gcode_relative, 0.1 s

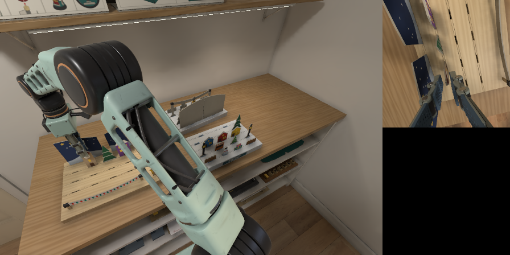R 561 277 123, 0 1 -100, -100 1 0, 18. Base. Head -27 43. Camera -6 98 636, 66 -33 -68, -45 -89 0

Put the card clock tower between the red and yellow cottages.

G91 G1 X0.0 Y0.0 Z0.0 A0.0 B0.0 C0.0 S0.0
